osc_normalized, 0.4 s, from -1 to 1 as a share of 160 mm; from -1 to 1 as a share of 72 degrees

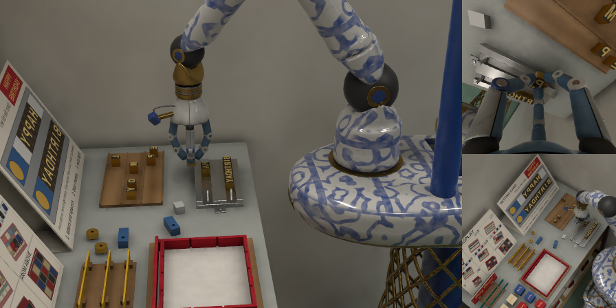R 435 -119 69, 1 0 -100, -3 -100 0, 17, tips 0 -14 145, 16 8 146, -15 8 147. Base. Camera 454 1406 851, -6 -89 -46, -100 8 -2

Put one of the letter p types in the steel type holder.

[-0.186, 0.093, -0.088, 0.000, 0.000, 0.000, 0.98, 0.000, -0.016, 0.011, 0.021, 0.012, 0.016, -0.020, 0.008, 0.012, 0.000, 0.000, 0.000]
